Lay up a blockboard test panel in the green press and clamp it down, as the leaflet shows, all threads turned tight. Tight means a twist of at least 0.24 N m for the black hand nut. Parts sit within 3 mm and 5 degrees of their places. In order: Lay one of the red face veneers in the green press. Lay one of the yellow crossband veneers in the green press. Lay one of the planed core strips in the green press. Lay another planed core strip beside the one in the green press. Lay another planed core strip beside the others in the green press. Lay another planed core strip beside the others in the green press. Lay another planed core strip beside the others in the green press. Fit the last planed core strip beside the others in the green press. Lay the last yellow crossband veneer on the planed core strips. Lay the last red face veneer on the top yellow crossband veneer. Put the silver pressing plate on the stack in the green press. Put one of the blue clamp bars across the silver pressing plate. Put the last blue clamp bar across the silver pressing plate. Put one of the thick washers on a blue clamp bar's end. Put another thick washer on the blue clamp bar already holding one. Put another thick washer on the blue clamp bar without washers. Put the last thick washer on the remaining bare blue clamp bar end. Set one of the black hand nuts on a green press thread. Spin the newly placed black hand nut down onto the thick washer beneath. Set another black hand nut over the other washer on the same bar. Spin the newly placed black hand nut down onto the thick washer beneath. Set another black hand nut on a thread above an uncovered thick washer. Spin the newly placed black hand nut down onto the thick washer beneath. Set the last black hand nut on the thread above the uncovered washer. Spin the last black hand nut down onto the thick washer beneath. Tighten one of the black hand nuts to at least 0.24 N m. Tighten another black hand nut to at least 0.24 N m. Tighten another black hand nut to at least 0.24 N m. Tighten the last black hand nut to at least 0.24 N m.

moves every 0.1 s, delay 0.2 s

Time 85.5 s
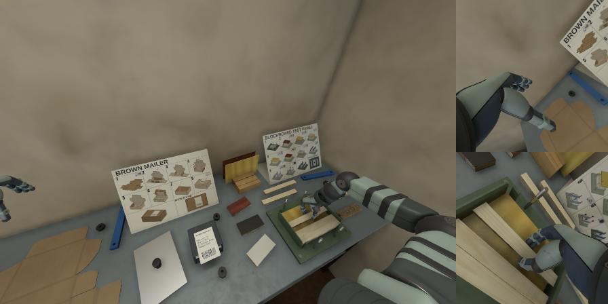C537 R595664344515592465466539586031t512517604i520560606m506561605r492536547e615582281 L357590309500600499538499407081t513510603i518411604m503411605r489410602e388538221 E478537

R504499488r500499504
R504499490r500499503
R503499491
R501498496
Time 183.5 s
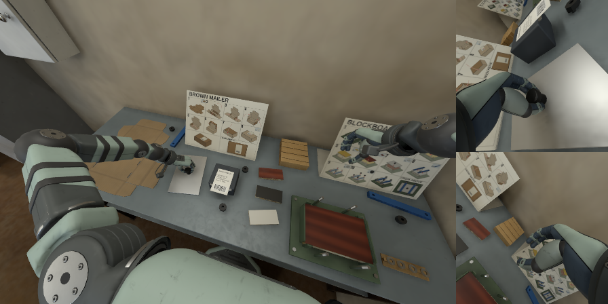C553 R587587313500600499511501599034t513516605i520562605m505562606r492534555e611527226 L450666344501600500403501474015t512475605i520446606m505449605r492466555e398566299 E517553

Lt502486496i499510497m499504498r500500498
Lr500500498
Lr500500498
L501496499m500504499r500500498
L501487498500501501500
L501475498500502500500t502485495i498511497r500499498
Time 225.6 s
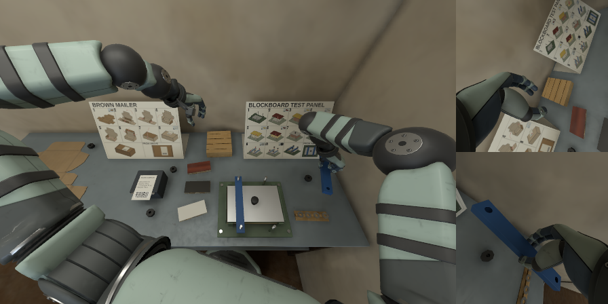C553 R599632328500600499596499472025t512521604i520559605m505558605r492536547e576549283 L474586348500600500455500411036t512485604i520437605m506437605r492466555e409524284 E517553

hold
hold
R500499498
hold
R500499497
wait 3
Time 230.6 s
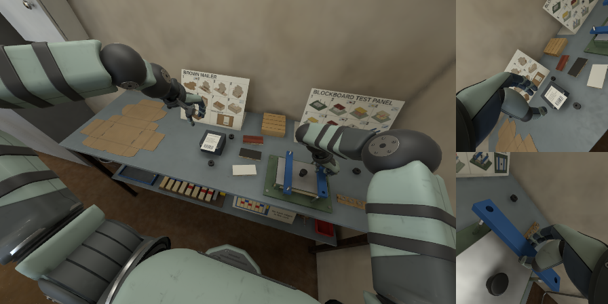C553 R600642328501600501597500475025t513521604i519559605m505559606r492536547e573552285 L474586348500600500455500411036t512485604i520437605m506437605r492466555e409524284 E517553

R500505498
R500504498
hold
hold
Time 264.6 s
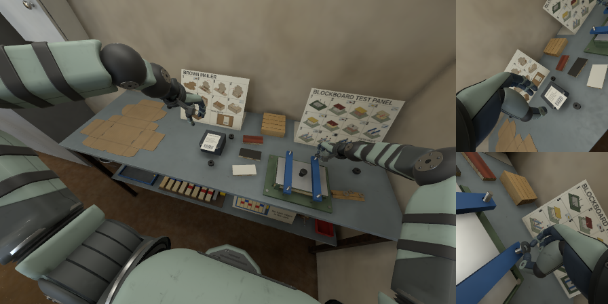C553 R609648353500600505502495600007t514524590i515552592m505537555r492535548e593553276 L474586348500600500455500411036t512485604i520437605m506437605r492466555e409524284 E517553

Rt501501500
Ri500498499m500500501r500500501
Rt501500500i500499500r500500502
Rt500500502i500501502m500499508r500498507
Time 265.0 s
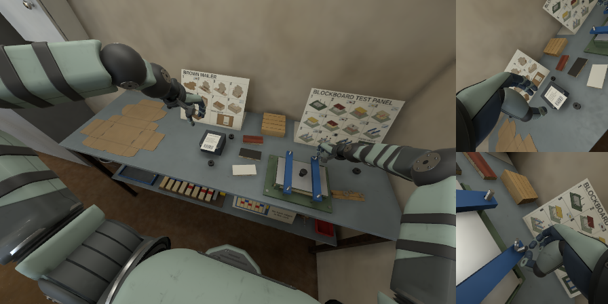C553 R609649353500600505502495600002t514528589i516547590m505537555r492535548e593554276 L474586348500600500455500411036t512485604i520437605m506437605r492466555e409524284 E517553

Rt500503501i500497501
Rt500505501i500496501
Rt500505500i501495500
Rt499500500i500499500
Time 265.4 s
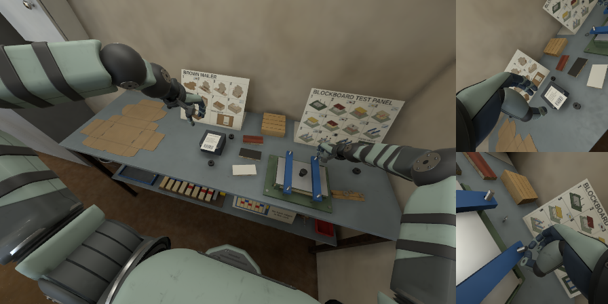C553 R609649353500600505502495600000t515529590i516546592m505536562r492533555e593554276 L474586348500600500455500411036t512485604i520437605m506437605r492466555e409524284 E517553

Rt500502498i500498498m500501499
Rt501503498m500500497r500500498
Rt501504498i501496498
Rt501503499i501497499m500500497r500500497
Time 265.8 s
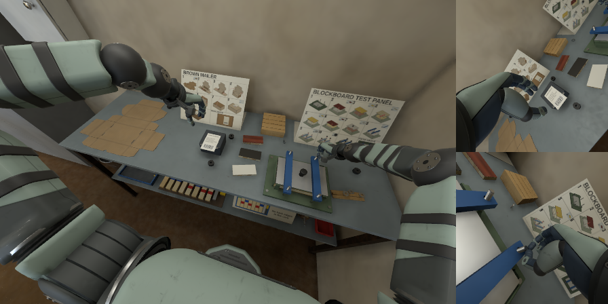C553 R609649353500600505502495600000t514531590i516544592m505537562r492533555e593554276 L474586348500600500455500411036t512485604i520437605m506437605r492466555e409524284 E517553

Rm500500497
Rr500500498
Rt501502499i500497498m500500498r500501498
Rt501503499m500501498
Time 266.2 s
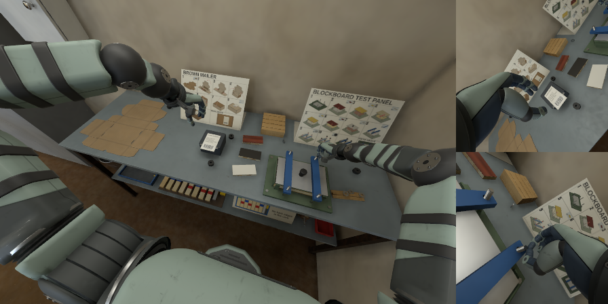C553 R609649353500600505502495600000t514533590i517543592m505536558r492533552e593554276 L474586348500600500455500411036t512485604i520437605m506437605r492466555e408524284 E517553

Rr500501498
Ri501497498m500501498
Ri501496498r500501498
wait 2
R498489498
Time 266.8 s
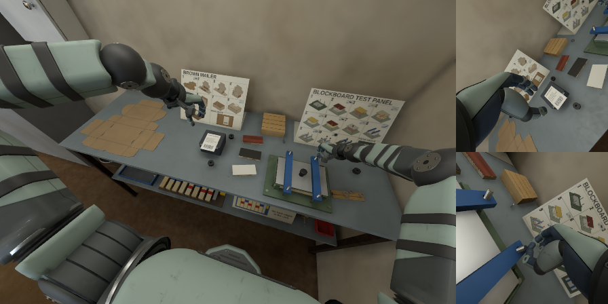C553 R609649353500600505502495600000t514534590i517543591m505538555r492535549e593554276 L474586348500600500455500411036t512485604i520437605m506437605r492466555e408524284 E517553

R499479496
R505480490500498500500t500498500i499502499m500499502r500500502
R512490482500496500500t499489501i498513500m500499505r500499504
R520503473500494500500t499484502i497520501m500500505r500499505
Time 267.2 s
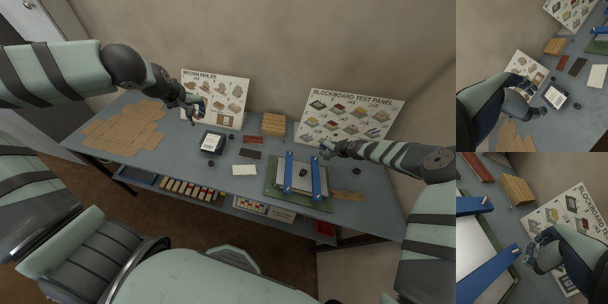C553 R609643352500600505501495600000t515533590i517542591m505538554r492535548e593550275 L474586348500600500455500411036t512485604i520437605m506437605r492466555e409524284 E517553

R526515466500493500500t499486502i498517501m500500502r500499505
R528521463500492501500t500491501i499510500m500500504
R528524463500490501500t500496499
R527524463500490500500
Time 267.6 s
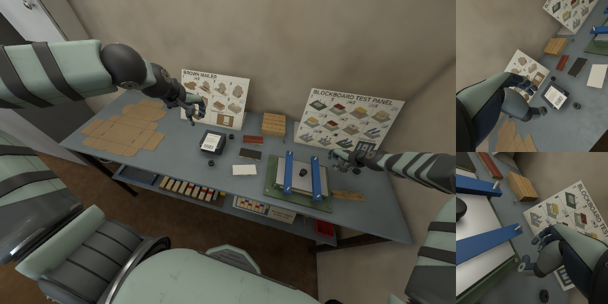C553 R618646340500600505492495600018t514518592i514561592m505537559r492534554e600549269 L474586348500600500455500411036t512485604i520437605m506437605r492466555e409524285 E517553

R525523464500491500500
R523522466500492500500
R521519470500493500500
R515514479500496500500
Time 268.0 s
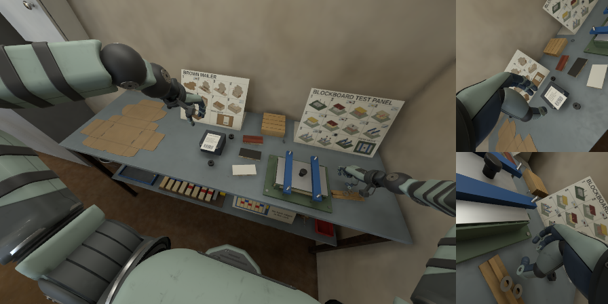C553 R630657325499600505478495597022t514516590i514563592m505537562r492534555e609558262 L474586348500600500455500411036t512485604i520437605m506437605r492466555e408524285 E517553

R508508487500498500500
R504503493
R501501496
hold
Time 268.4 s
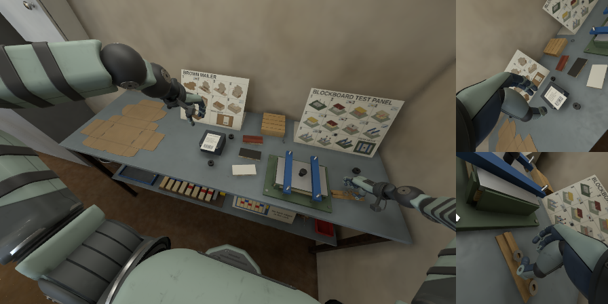C553 R636663317498600505472495596022t514516590i514563592m505537562r492534555e614566258 L474586348500600500455500411036t512485604i520437605m506437605r492466555e408524285 E517553

hold
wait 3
R498499500
hold
hold
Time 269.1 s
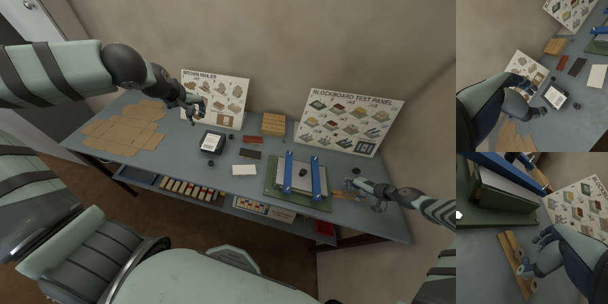C553 R637663316498600505472495596022t514516590i514563592m505537562r492534555e615567257 L474586348500600500455500411036t512485604i520437605m506437605r492466555e408524285 E517553

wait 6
R501507499501500500500
R502516499
R502517499501500500500
R500514499
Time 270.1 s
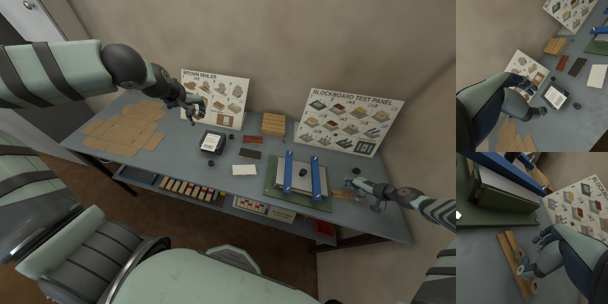C553 R637664316498600505472495596022t514516590i514563592m505537562r492534555e615568257 L474586348500600500455500411036t512485604i520437605m506437605r492466555e409524285 E517553

R499508499
hold
hold
Rt500502500i500498500
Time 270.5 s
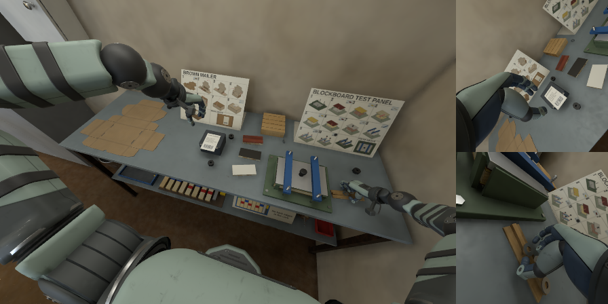C553 R637671316498600506472494596022t514516590i514563592m505537562r492534555e615575257 L474586348500600500455500411036t512485604i520437605m506437605r492466555e408524285 E517553

Rt500505500i500495500
hold
Ri501495500
Rt501502500i501495500
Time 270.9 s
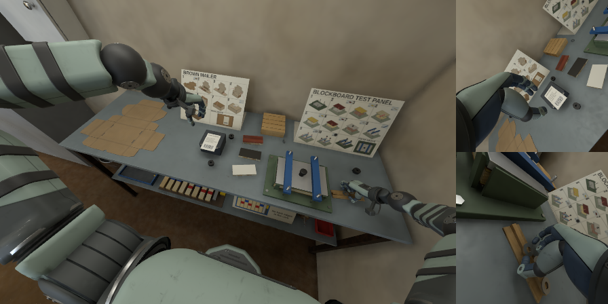C553 R638671316498600506472494596017t514519590i514560592m505537562r492534555e615575257 L474586348500600500455500411036t512485604i520437605m506437605r492466555e408524285 E517553

Ri501495500
Rt500502500i500495500
Rt500503500i500495500
Rt500499500i500499500
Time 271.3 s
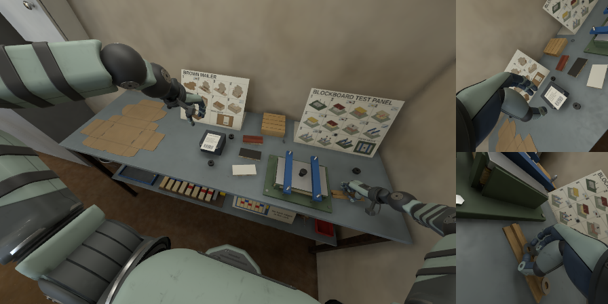C553 R638671316498600506472494596012t514521591i515554592m505537562r492534555e615575257 L474586348500600500455500411036t512485604i520437605m506437605r492466555e408524285 E517553

Rt500502499i500497498m500500499r500500499
Rt500503498i501496497m500500497r500500497
Rt501505498i501496498
Rt500504499i501495498m500500497
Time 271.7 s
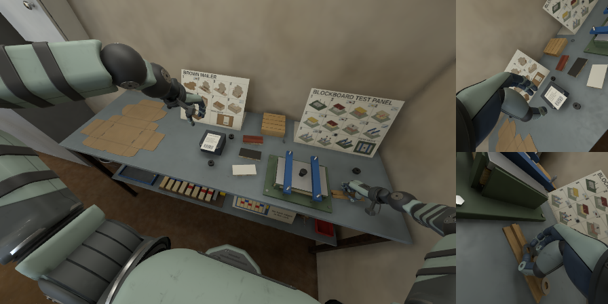C553 R638671316498600506472494596011t514522591i515553592m505537562r492534554e615575257 L474586348500600500455500411036t512485604i520437605m506437605r492466555e409524285 E517553

Rm500500497r500500498
Rr500500498
R499498499
R499488499m500500497r500500498
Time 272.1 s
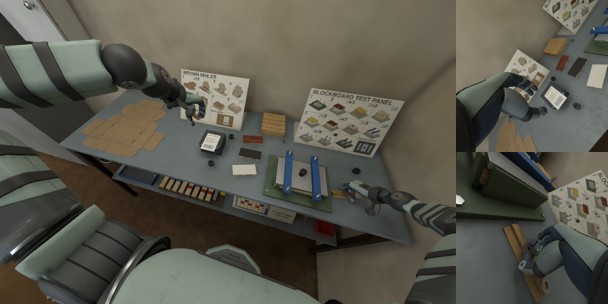C553 R638671316498600506472494596010t515523591i515554592m505537558r492534551e615575257 L474586348500600500455500411036t512485604i520437605m506437605r492466555e409524285 E517553

R498476501500501500500
R490468510500503500500
R481465520500505500500m500501499r500501499
R474467529500507500500
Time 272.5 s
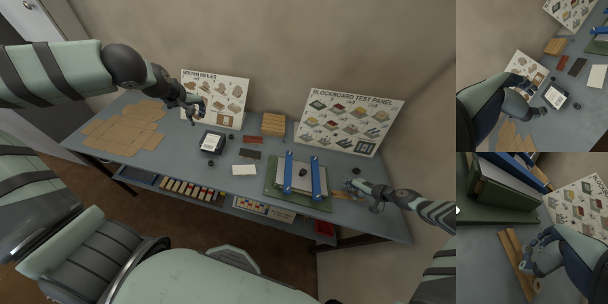C553 R637664317498600506473494596010t514523591i515553592m505537555r492534549e614570257 L474586348500600500455500411036t512485604i520437605m506437605r492466555e408524285 E517553

R471471535499509500500
R469474537499510499500
R468476537500510499500
R468477537500509500500
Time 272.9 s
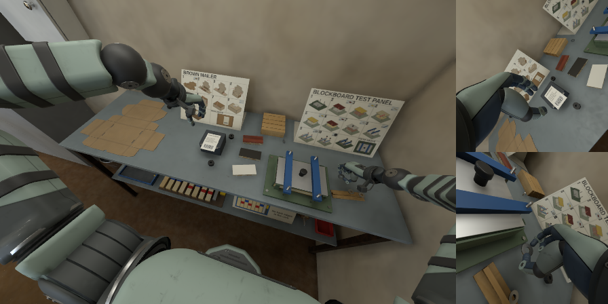C553 R626651331499600505485494599010t514523591i515553592m505538554r492535548e608555263 L474586348500600500455500411036t512485604i520437605m506437605r492466555e409524285 E517553

R469480536500508500500
R473489532500507500500
R478499526500505500500
R487505515500503500500
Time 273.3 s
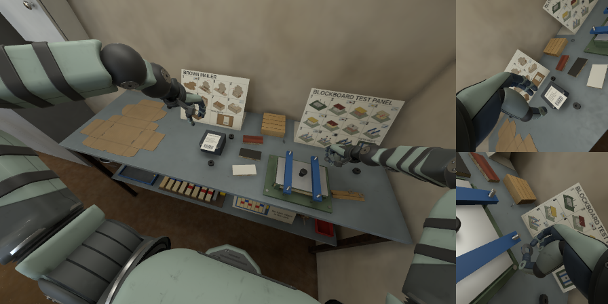C553 R612642348500600505498495600011t514523591i515553592m505538554r492535548e596547271 L474586348500600500455500411036t512485604i520437605m506437605r492466555e409524285 E517553

R495506505
R499504499
R501502498
hold
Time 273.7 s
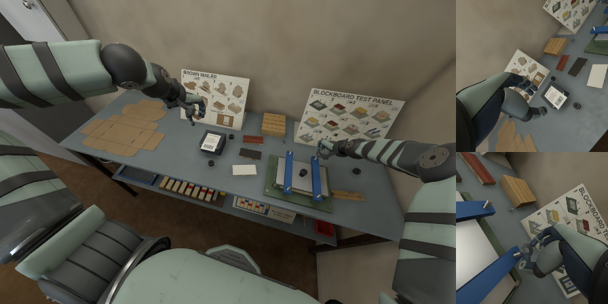C553 R607644353500600505502495600011t514523591i515553592m505538554r492535548e591549276 L474586348500600500455500411036t512485604i520437605m506437605r492466555e409524284 E517553

hold
hold
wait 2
R500500498
hold
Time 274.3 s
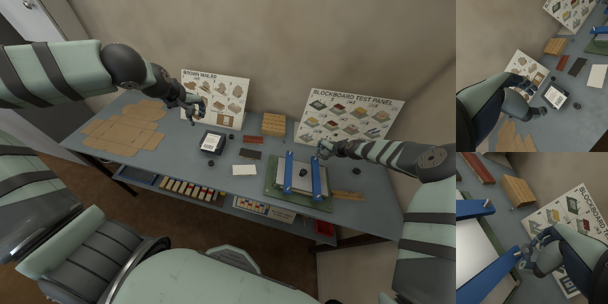C553 R607645353500600505502495600011t514523591i515553592m505538554r492535548e591550276 L474586348500600500455500411036t512485604i520437605m506437605r492466555e409524284 E517553

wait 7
R500503498
R501508498
R501508498
R500506499
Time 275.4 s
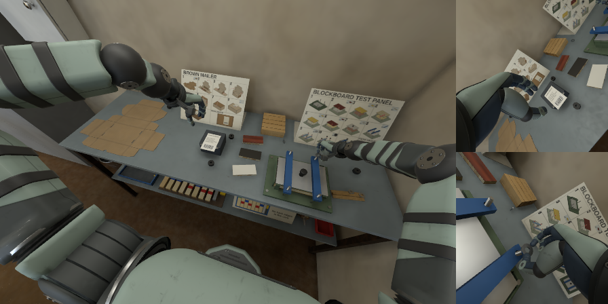C553 R607646353500600505502495600011t514523591i515553592m505538554r492535548e592551276 L474586348500600500455500411036t512485604i520437605m506437605r492466555e409524284 E517553

hold
hold
hold
hold
